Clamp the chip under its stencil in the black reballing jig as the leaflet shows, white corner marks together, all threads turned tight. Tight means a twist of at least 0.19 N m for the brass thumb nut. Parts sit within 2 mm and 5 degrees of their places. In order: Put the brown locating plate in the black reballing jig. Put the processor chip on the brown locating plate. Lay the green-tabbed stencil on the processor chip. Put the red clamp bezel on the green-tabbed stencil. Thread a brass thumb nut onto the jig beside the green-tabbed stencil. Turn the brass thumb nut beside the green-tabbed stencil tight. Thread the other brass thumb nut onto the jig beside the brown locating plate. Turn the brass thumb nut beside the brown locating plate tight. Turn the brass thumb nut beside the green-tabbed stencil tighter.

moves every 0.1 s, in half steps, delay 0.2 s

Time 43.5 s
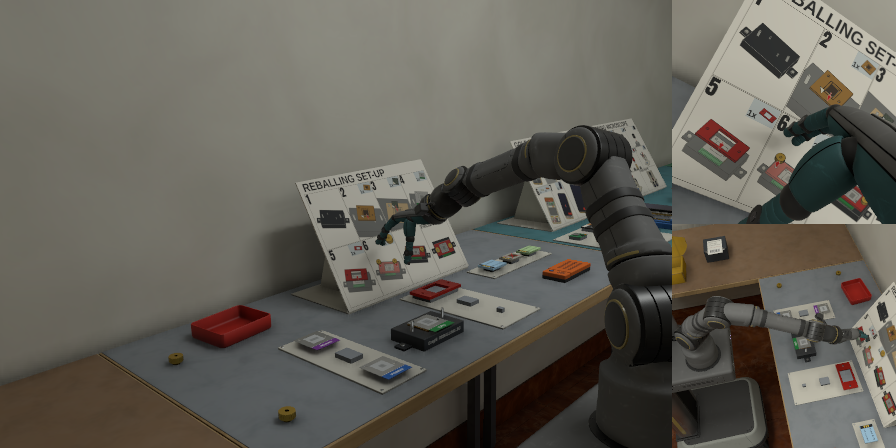C513 R530595581468595502445480581081t513489603i518589604m503590605e596536492

R575534522499486463500
hold
hold
hold
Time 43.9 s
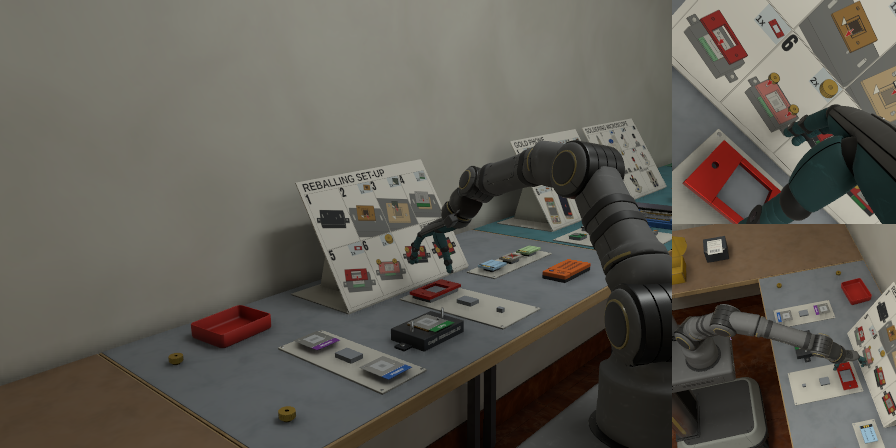C513 R548605587498600500431498572081t513489603i518589604m503590605e597542498

hold
R500498500
hold
hold
R500498500
hold
hold
R500498500
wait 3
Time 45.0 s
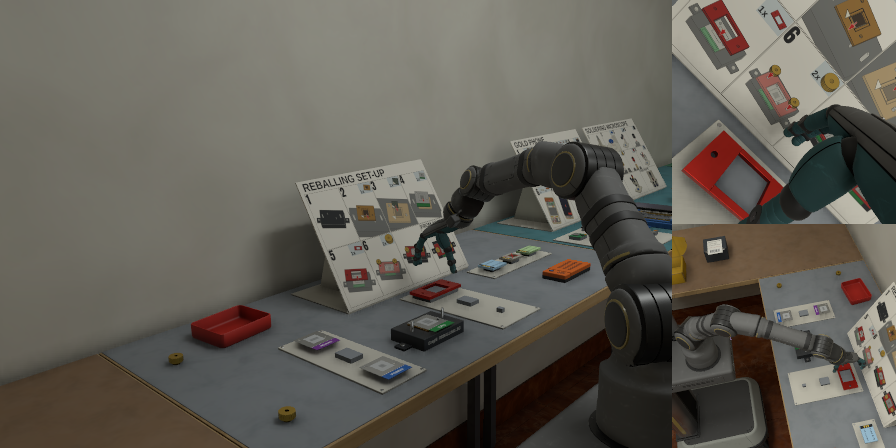C513 R549605587500600500430500572081t513489603i518589604m503590605e596543499

R501528498t500508501i500494501m500497500
R501554498t500510501i500492501m500491500
R501572498m500490500
R500570500i500496500m500495500
R500548500t500503501i500499500m500501500
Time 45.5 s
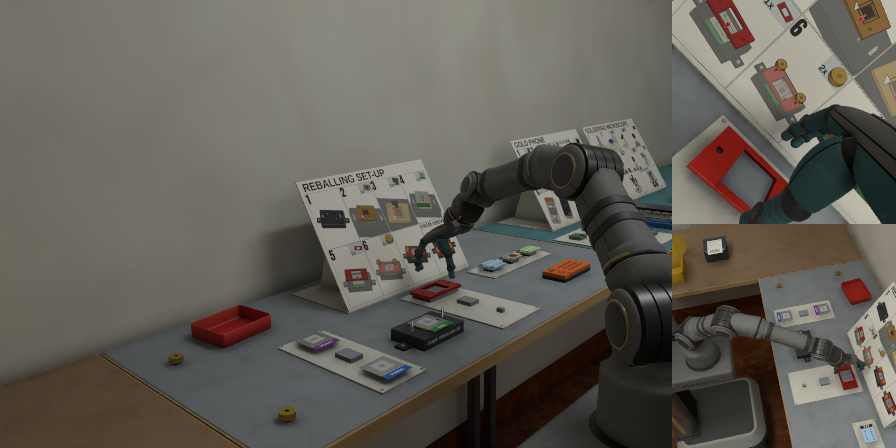C513 R550609587500600500430500572073t513497604i518582605m503584605e597543499

Rt500501500i500499500m500499500
Rm500498500
R500502500t500499500i500499500
hold
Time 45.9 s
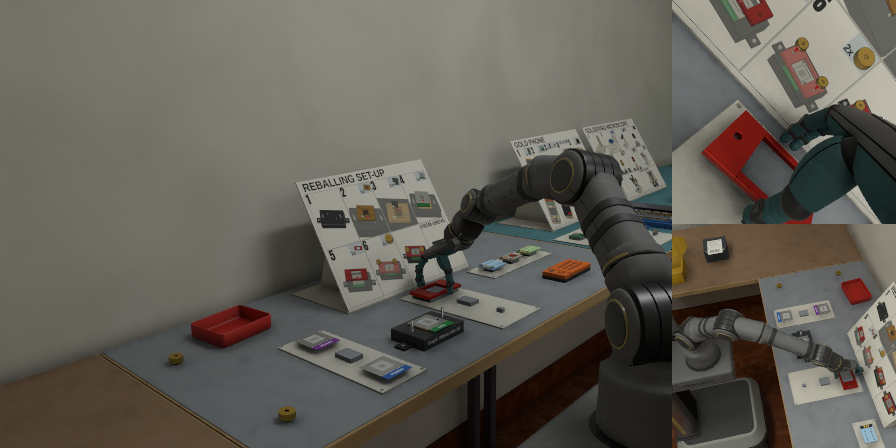C513 R550617587500600500430500572068t513500604i518580605m503581605e597546501

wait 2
Rt500503500i500497500m500497500
Rt500509500i500492500m500492500
Rt500502500i500499500m500499500
Rt500506500i500496500m500498500
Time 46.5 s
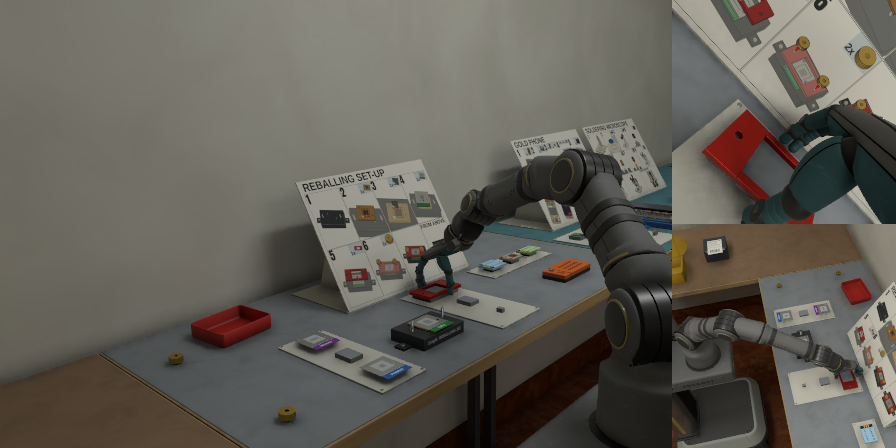C513 R550617587500600500430500572065t513501605i518577605m503578605e597546501

Rt500503500i500496500m500496500
Rt500504500
Rt500499500i501500500m500495500
Rt500503500i500499500m500500499
Rt500508500i500496500m500499500
